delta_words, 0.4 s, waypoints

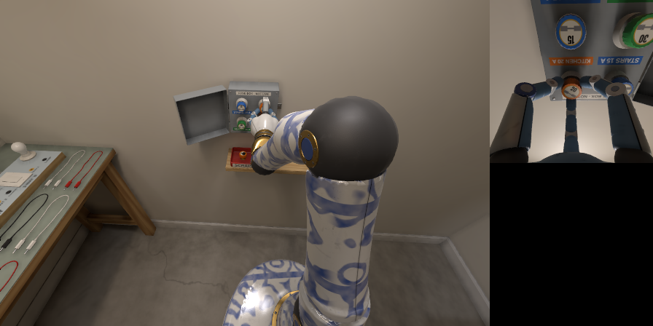R 68 398 629, 6 0 100, -86 -51 5, 32, tips 0 -23 147, 21 12 147, -22 12 147. Base. Camera 677, 0 73 68, 100 0 0

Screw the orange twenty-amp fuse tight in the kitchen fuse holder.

R right 0 tipleft 2 close 19t500516493i483490491m517490491 B500500500
